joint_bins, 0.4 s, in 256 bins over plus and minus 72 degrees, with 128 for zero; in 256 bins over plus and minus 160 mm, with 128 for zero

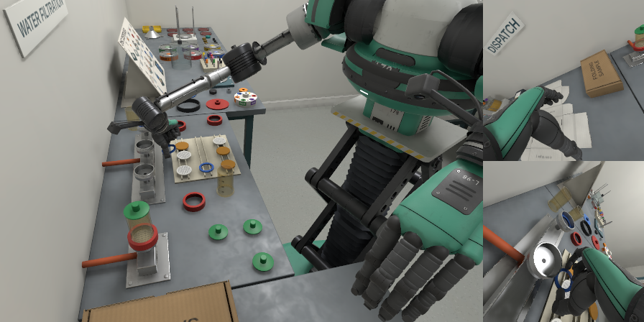R joints 43 41 -44 68 30 -116 119, 444 -424 40, -22 8 -97, -39 -92 1, 25, tips 16 19 107, 16 74 108, 6 45 64, -10 43 57, -21 41 52. L joints 102 82 -93 130 66 -69 52, 440 270 287, 1 0 -100, -100 0 -1, 96, tips 15 12 123, 21 -106 124, 4 -106 125, -13 -107 122, -28 -104 102. Torso joints 327. Camera 714 330 585, -48 -64 -60, -82 57 3

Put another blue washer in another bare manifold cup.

123 145 127 158 132 137 114 26 128 128 128 128 128 128 128 128 128 128 128 128 128 128 128 128 128 128 128 128 128 128 255 128 128 128 128 128 128 128 128 128 128 128 128 128 128 128 128
